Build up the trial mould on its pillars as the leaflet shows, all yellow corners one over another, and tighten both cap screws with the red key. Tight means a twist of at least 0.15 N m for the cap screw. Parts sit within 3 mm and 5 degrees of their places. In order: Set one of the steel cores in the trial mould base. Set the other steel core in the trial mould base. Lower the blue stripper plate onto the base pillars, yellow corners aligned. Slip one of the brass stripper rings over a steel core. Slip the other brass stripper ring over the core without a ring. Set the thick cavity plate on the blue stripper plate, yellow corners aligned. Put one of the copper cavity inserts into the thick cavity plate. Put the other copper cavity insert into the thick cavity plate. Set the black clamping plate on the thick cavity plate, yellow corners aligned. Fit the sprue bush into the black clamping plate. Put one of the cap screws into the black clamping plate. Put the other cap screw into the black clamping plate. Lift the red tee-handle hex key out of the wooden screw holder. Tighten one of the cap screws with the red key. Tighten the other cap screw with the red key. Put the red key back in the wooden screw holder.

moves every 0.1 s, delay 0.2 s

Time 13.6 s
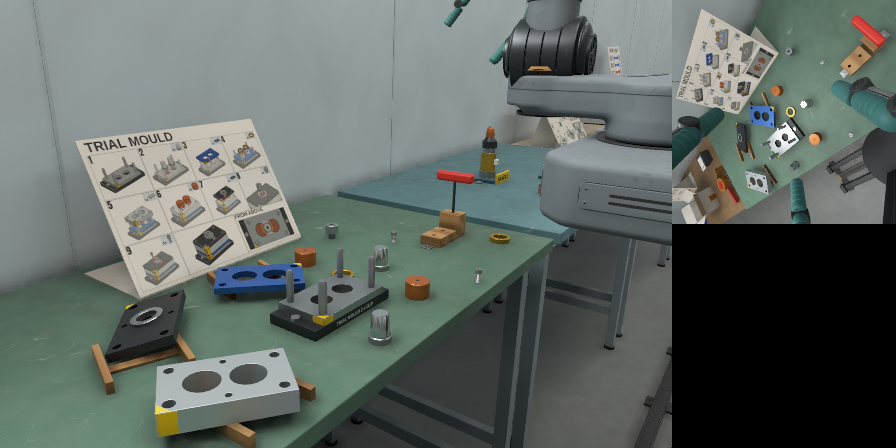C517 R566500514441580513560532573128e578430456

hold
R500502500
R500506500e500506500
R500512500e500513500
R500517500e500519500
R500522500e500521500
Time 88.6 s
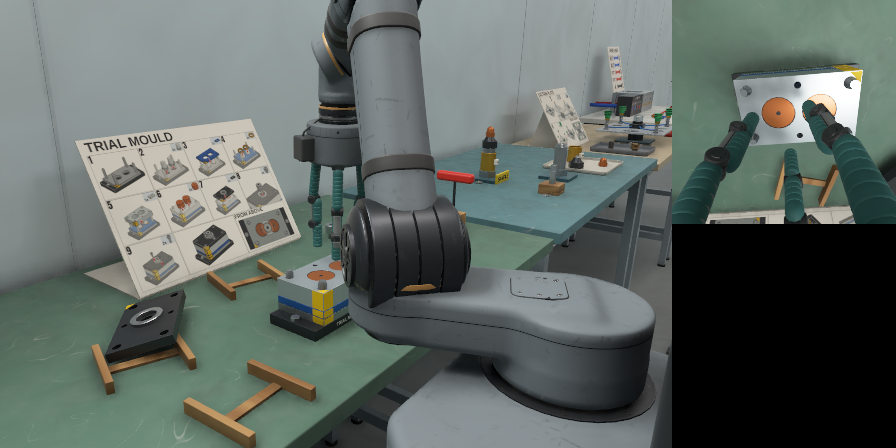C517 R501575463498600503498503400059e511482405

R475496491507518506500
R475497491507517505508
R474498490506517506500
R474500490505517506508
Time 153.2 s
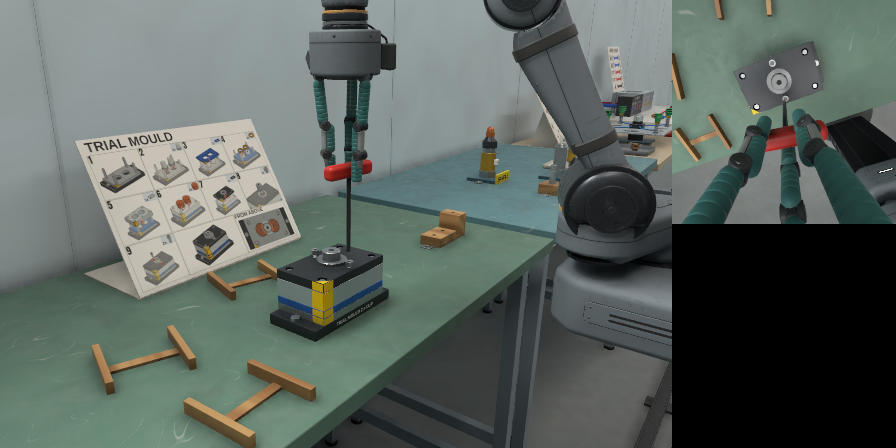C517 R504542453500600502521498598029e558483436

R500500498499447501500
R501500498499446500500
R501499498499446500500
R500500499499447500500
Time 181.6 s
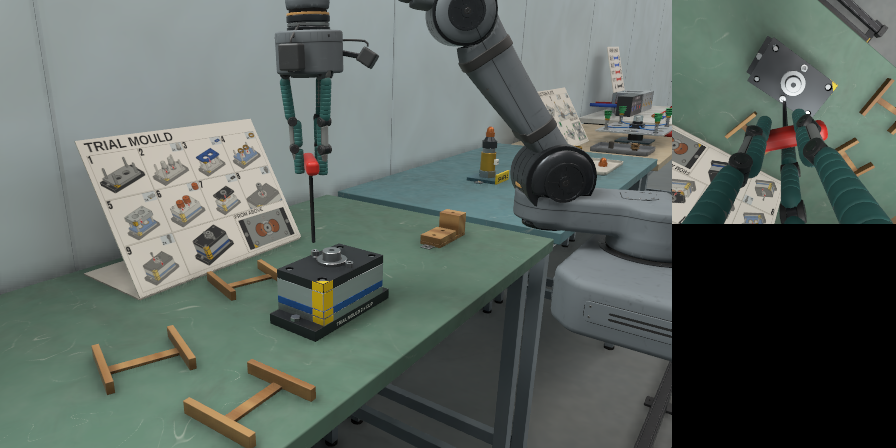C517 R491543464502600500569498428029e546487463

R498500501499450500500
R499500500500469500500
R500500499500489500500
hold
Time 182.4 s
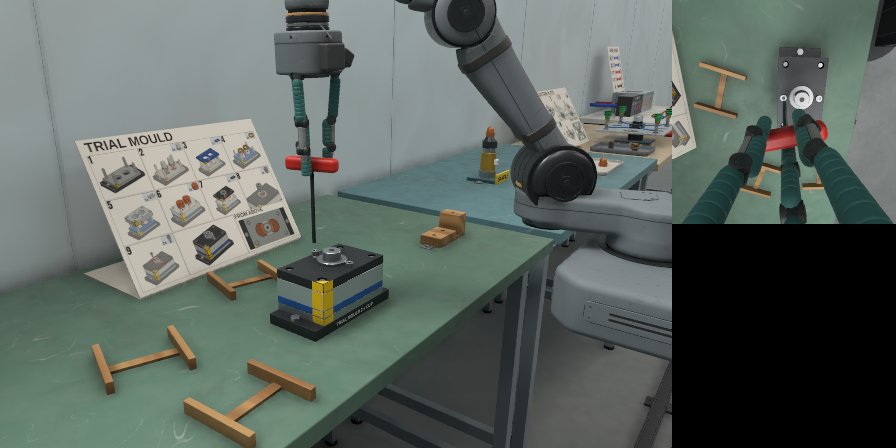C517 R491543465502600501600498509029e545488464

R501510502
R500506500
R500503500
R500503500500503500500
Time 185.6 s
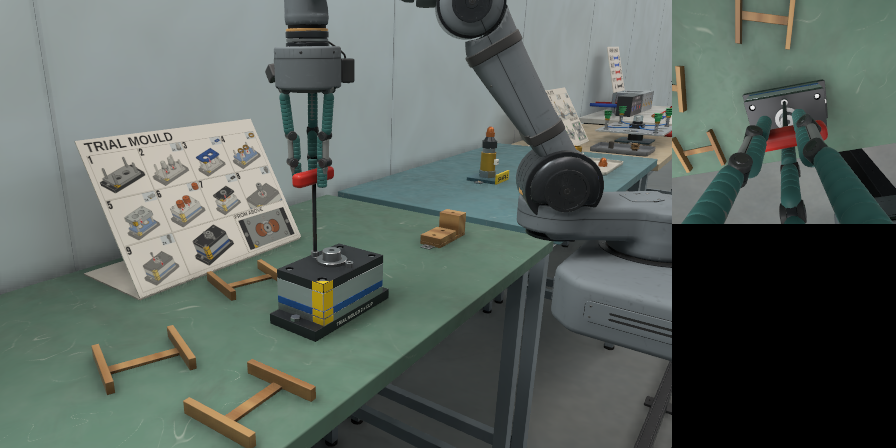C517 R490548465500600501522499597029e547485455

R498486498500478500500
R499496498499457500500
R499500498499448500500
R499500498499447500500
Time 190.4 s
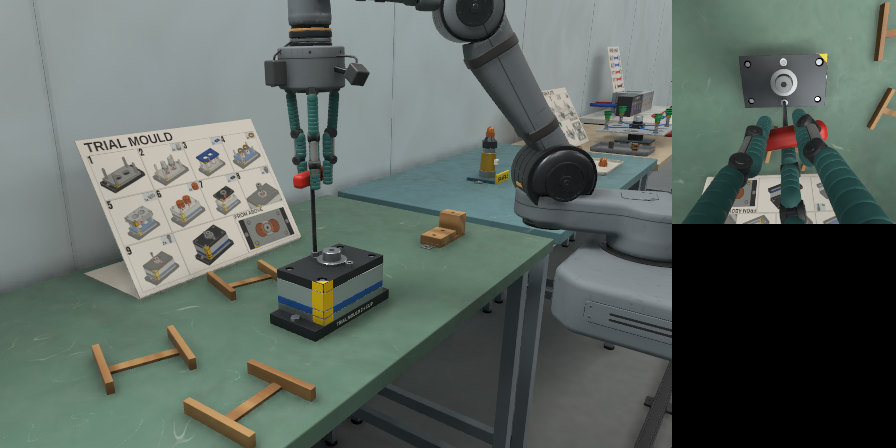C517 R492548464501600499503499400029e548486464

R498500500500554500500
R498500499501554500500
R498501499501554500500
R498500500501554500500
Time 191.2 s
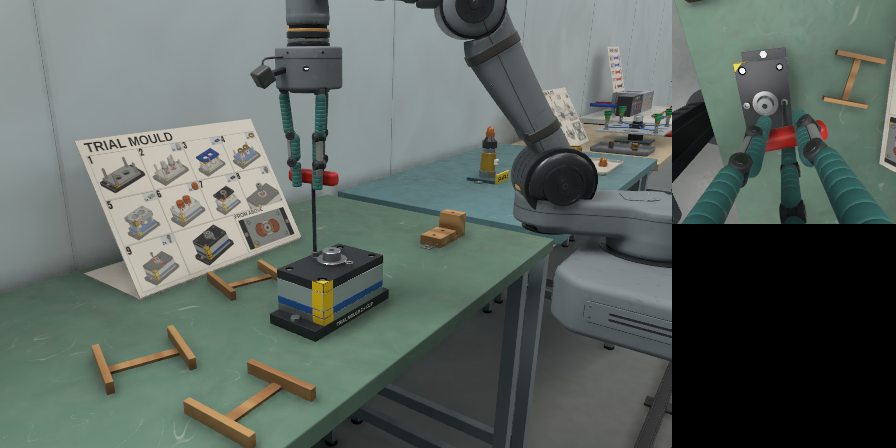C517 R490548464500600499401500515029e548485460

R500500502501554500500
R500500502501554500500
R500500501501553500500
R501500502501554500500
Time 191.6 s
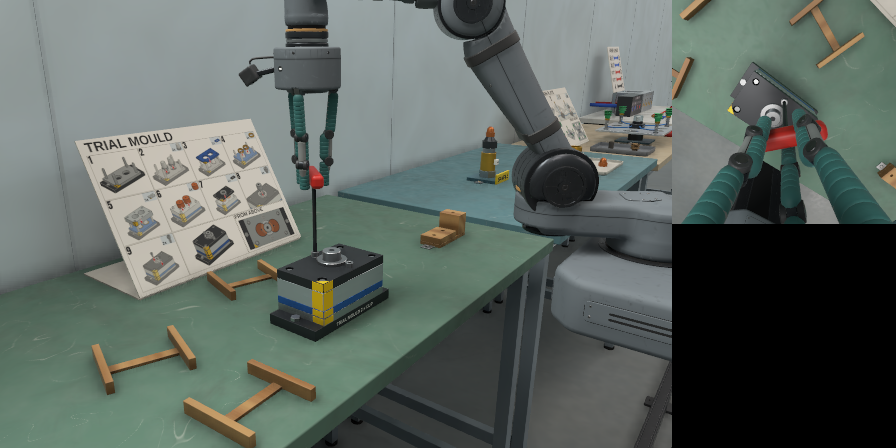C517 R490548464500600500435500576029e547485459

R501500501501554500500
R501499501501550500500
R500490499500531500500
R499482497500507500500
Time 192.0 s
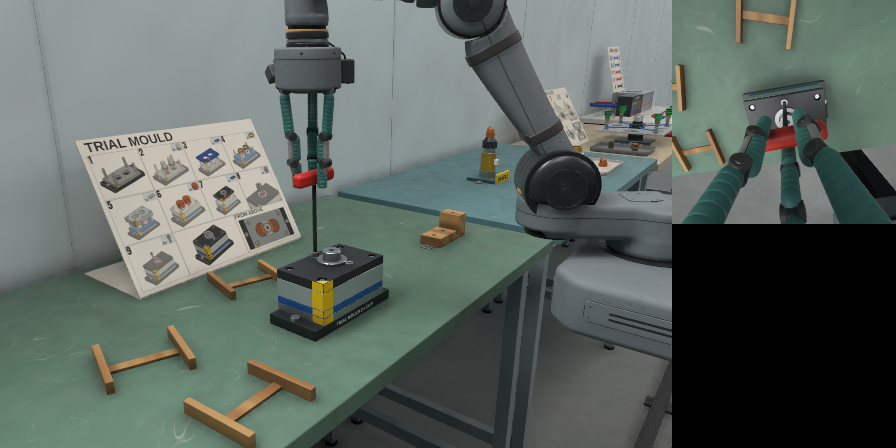C517 R490548465500600501511499599029e547485456

R498486497500479500500
R499496499499457500500
R499501499499448500500
R499500499499447500500
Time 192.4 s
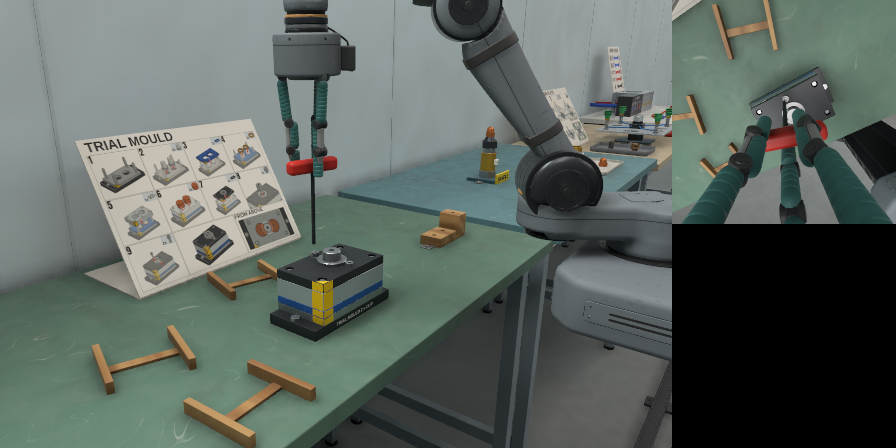C517 R490543465500600501542499591029e545486456

R500499498499447500500
R500500498499447500500
R500500498499446500500
R501499498499446500500
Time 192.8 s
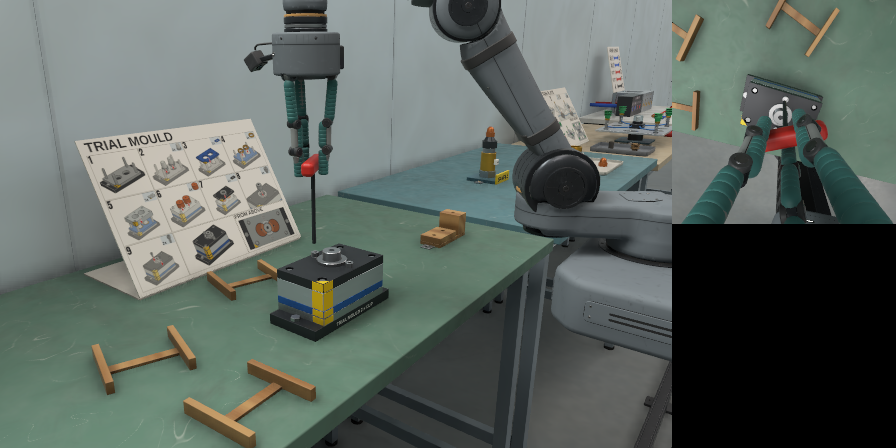C517 R489543464500600501457499590029e546486458

R501499499499447500500
R502500499499447500500
R502500499499446500500
R502500499499446500500
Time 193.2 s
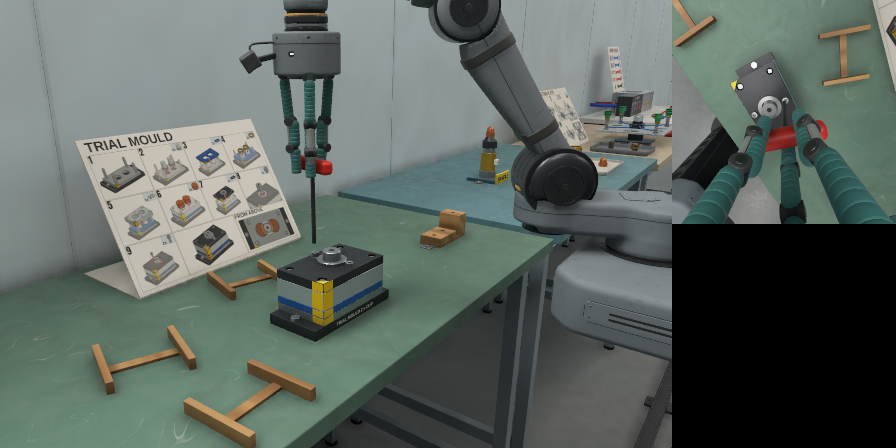C517 R490543463500600500405500530029e546486460

R502500499499446500500
R502500500499447500500
R502500501499447500500
R502500501499446500500
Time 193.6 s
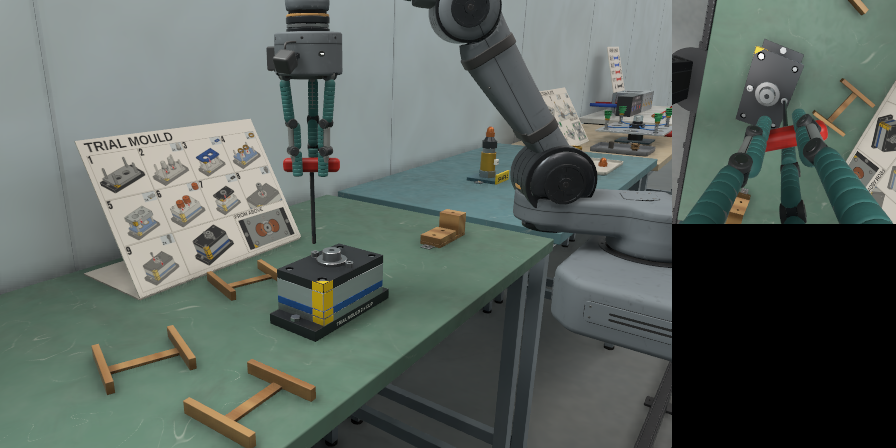C517 R491543463500600499413500451029e547486462

R502500501499446500500
R501500502500447500500
R501500502500447500500
R501500502500446500500
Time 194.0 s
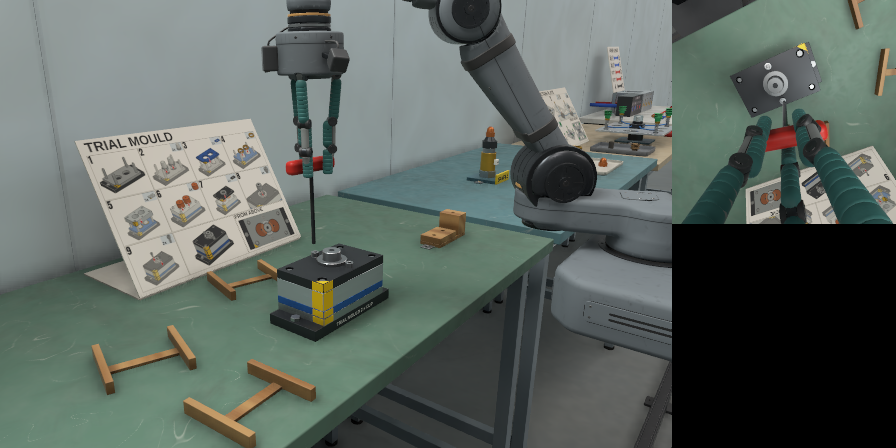C517 R491543463501600498476499403029e547487463

R500500502499446500500
R499500502499446499500
R499500502500446499500
R499500502500447500500
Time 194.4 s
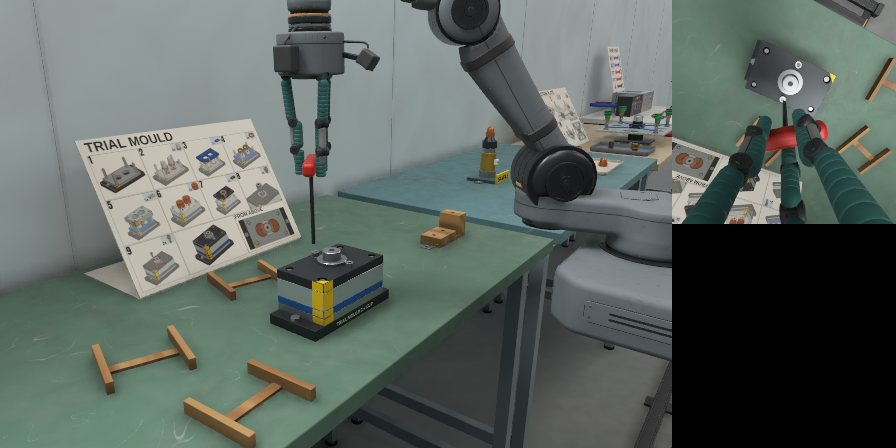C517 R492543464501600499555499416029e546487464

R499500501500446500500
R499500501499450500500
R499500501500469500500
R500500501500489500500
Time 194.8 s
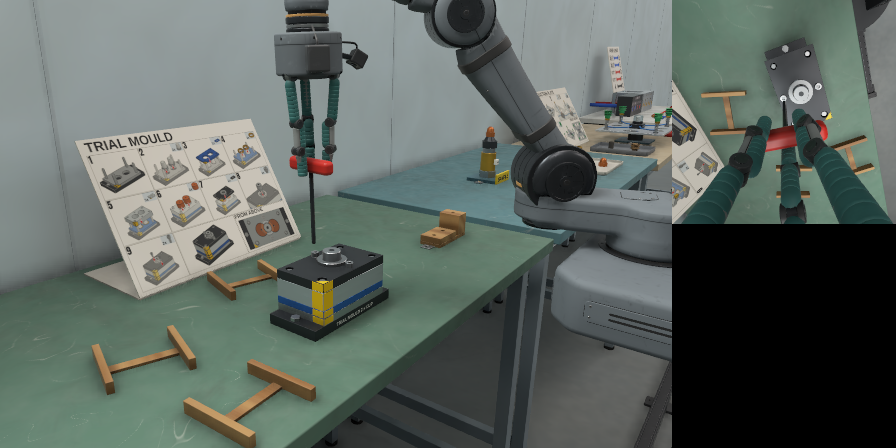C517 R491543465502600501598498483029e545488464

hold
hold
R500506501500499500500
R500512502500498501500
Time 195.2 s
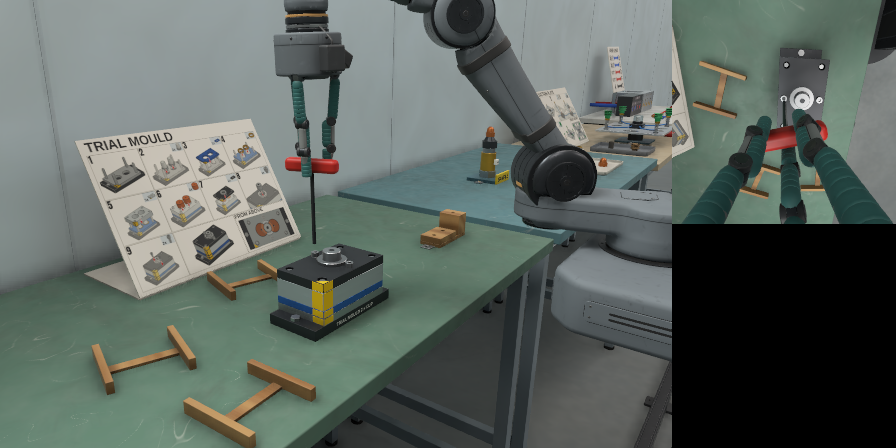C517 R491543465502600501599498511029e545488464

R501511501500498501500
R501505501
R500503500
R499504500500504500500
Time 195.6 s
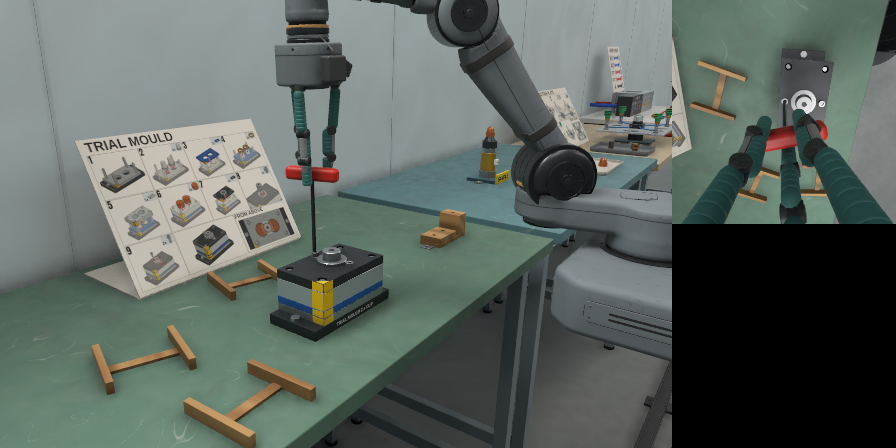C517 R491547466501600501599498513029e547488465

R500502500500522500500
R501500499500541500500
R501500498500550500500
R501500498501552500500e501500501
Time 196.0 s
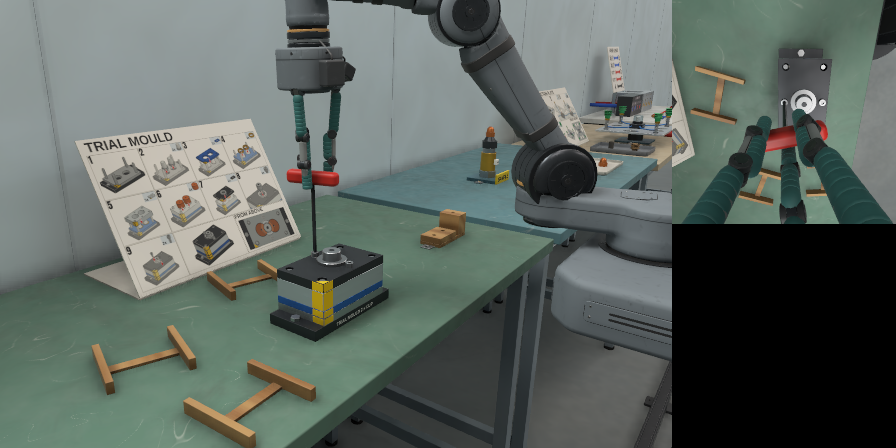C517 R491548466502600501600498499029e547487465

R500500498501552500500
R500500499500552501500
R500501499500552501500
R499501498500552500500
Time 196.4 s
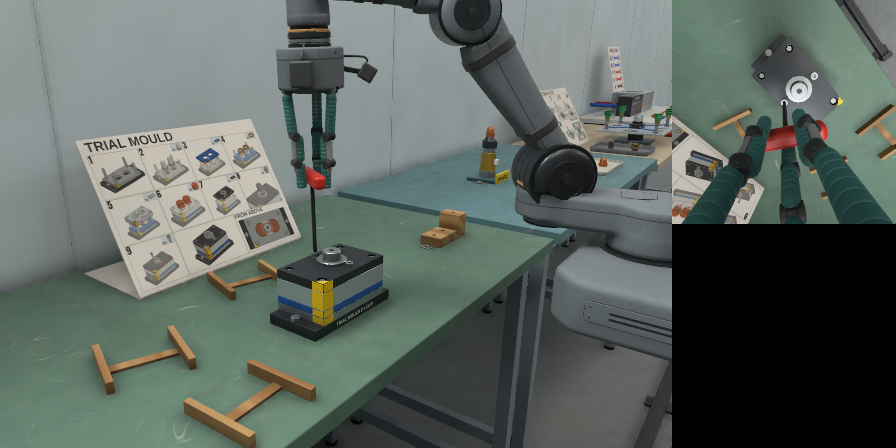C517 R492548465502600501571499429029e547487465

R499500498500552500500
R499501498501552500500
R499500498501552501500
R498500499500552500500
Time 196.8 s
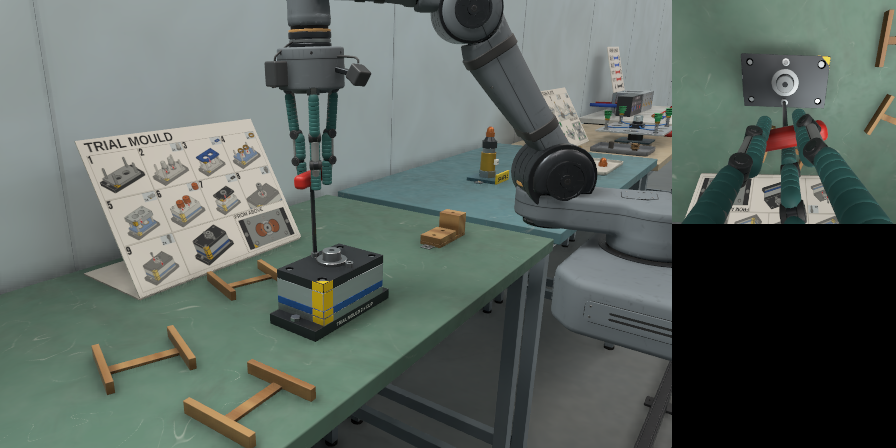C517 R492548464502600499509499400029e548486465

R498500499500551500500
R498500499500551500500
R498500500501552501500
R498500500501552500500
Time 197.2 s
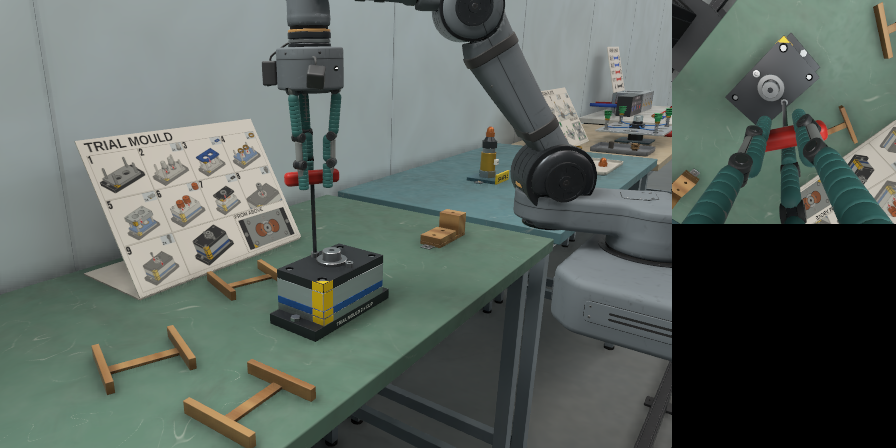C517 R491548464501600499435500424029e548486463

R498500500501552500500
R498500501501552500500
R499500501500552501500
R499500502500552501500
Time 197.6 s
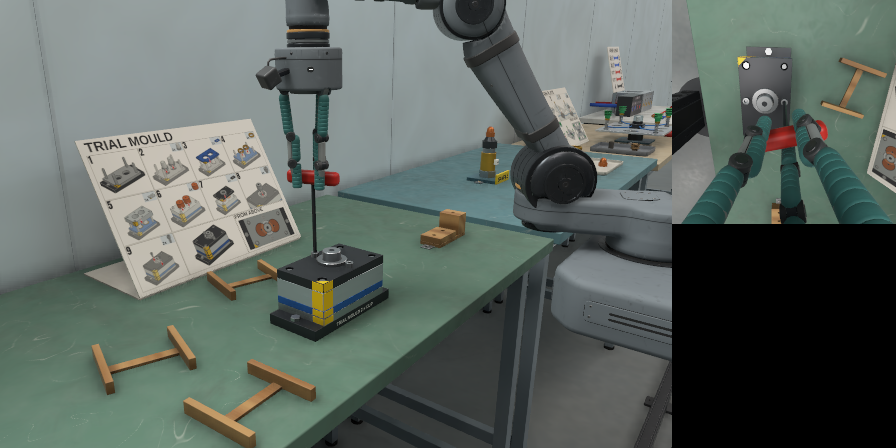C517 R490548464500600500400500502029e548485461

R499500501501552500500
R498500501501551499500
R499500501501551500500
R501500502500552501500
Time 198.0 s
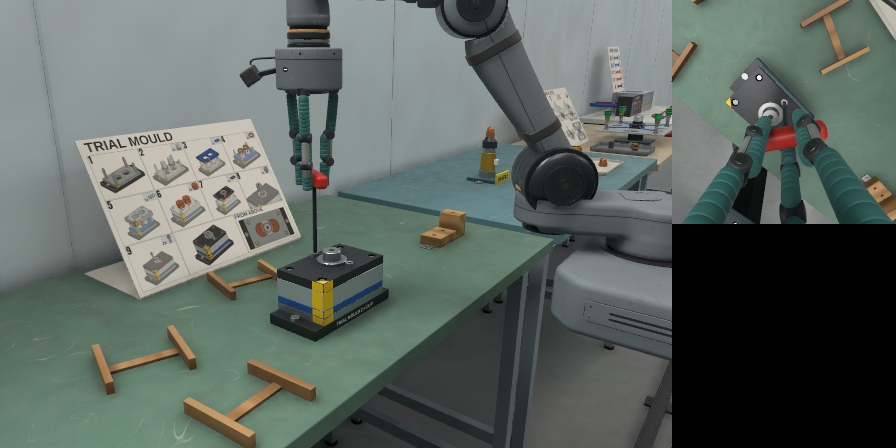C517 R490548464499600500431499572029e548485459

R501500502500552501500
R500500501500549500500
R499500500501530499500
R500500499500510500500
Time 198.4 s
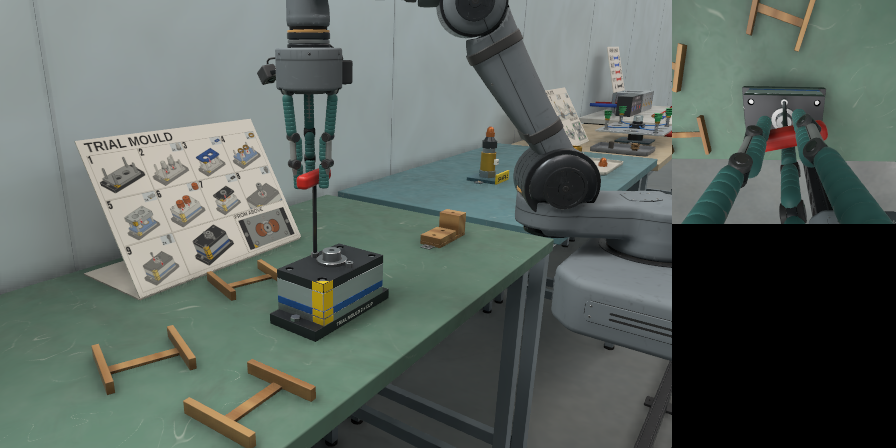C517 R490548465499600501492499600029e548485457

R500500500
hold
R499499500
R499490500
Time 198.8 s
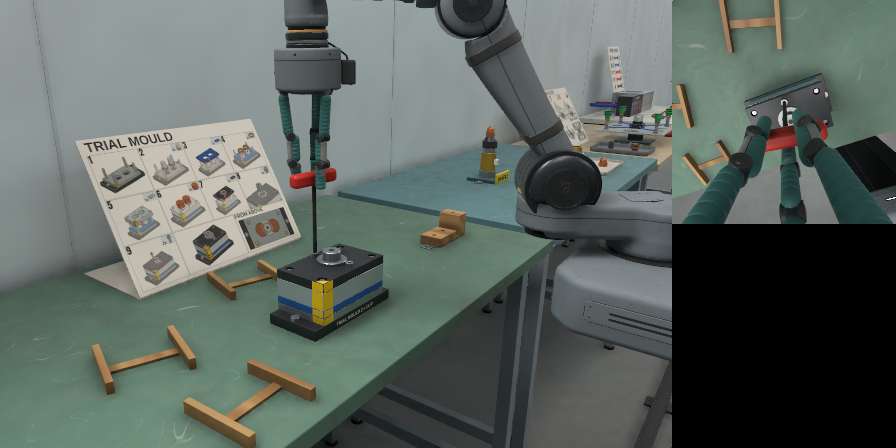C517 R490548465500600501529499596029e547485456

R499482501500496501500
R499486501500478501500
R499495501500458500500
R498500499500449499500
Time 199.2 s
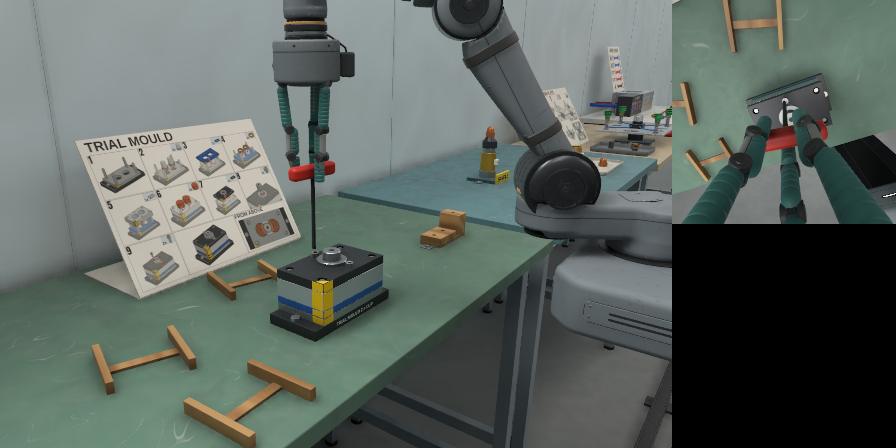C517 R490544465500600501526499596029e546486457

R499501498499447499500
R500500498499447500500
R501499498499448501500
R501499499499448500500
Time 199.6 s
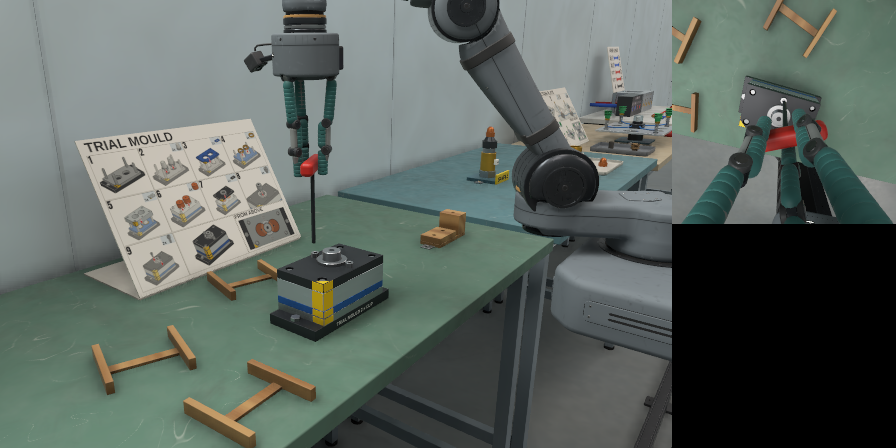C517 R489543465500600501457499590029e545486459

R501500498499447500500
R501501498499447500500
R502500499499448500500
R503499499499448500500
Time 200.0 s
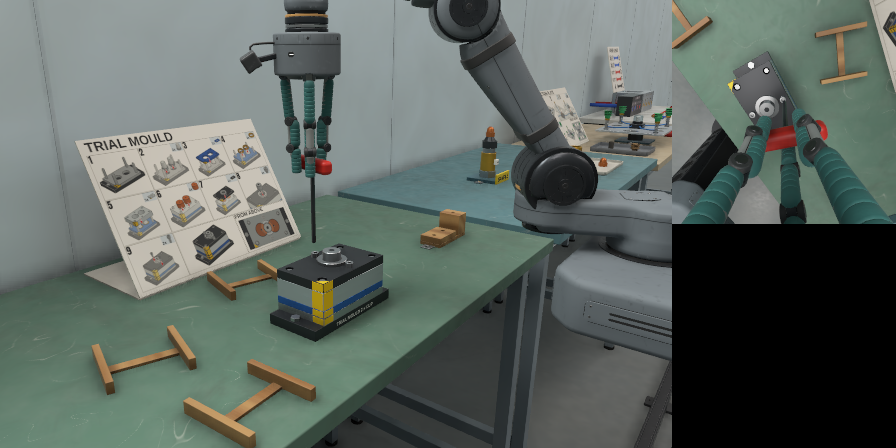C517 R490543464499600500405499532029e546486461

R502500500500447500500
R502500500500447500500
R502500501499447500500
R502500501499447500500
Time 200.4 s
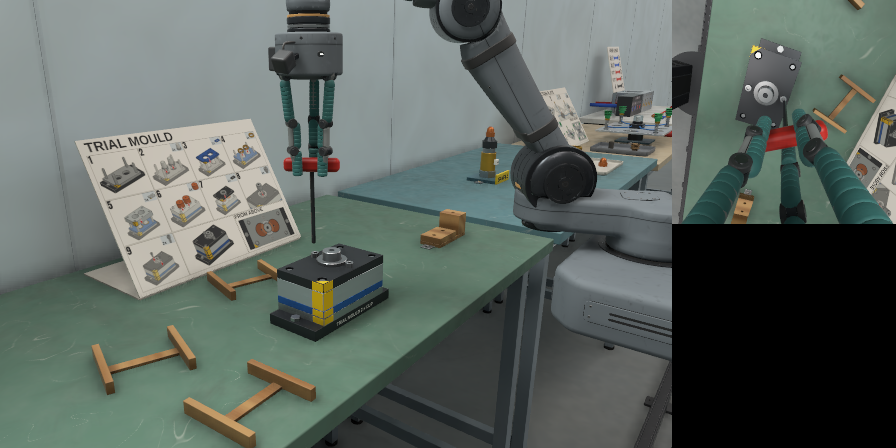C517 R490543464500600499407499464029e547486462

R502500501499451499500
R501500500500470499500
R500500500500489500500
hold
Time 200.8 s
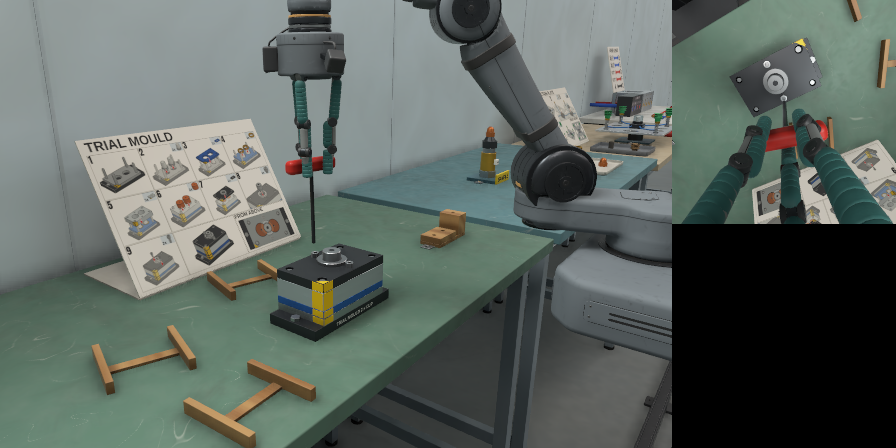C517 R491543464501600499469499405029e547487464

hold
R501507500
R501513499
R501510499500501500500
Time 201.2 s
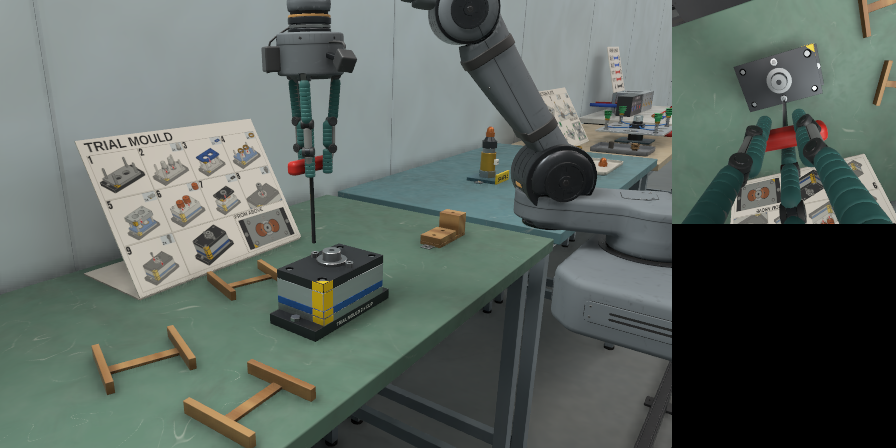C517 R491543464501600499479499402029e547487464

R501505500
R500503501
R500503501500503500500
R499502500501520500500
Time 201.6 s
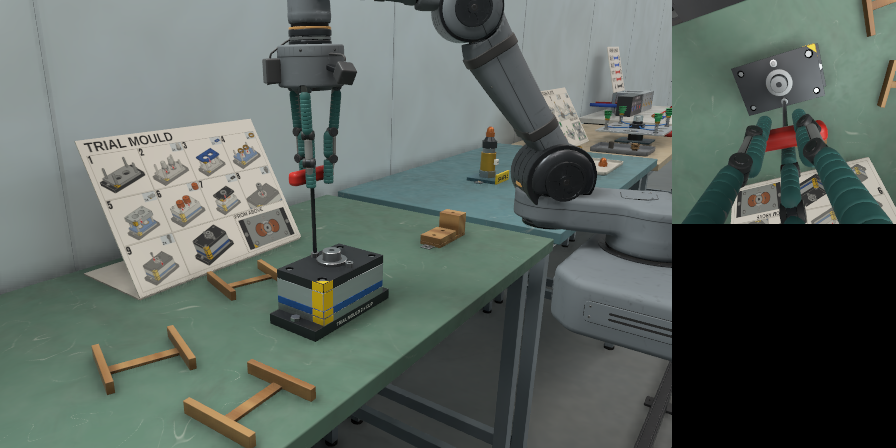C517 R492547464501600499478499403029e548486464

R499501499502539500500
R498500500502548500500e500501499
R498500500501550500500
R498500501501549500500
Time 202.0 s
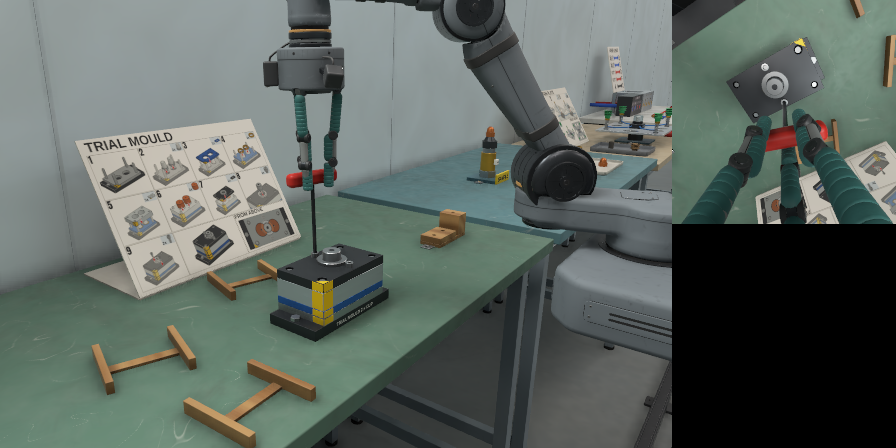C517 R491548464501600499450499414029e548486464

R499500501501546500500
R499500501501530500500
hold
hold
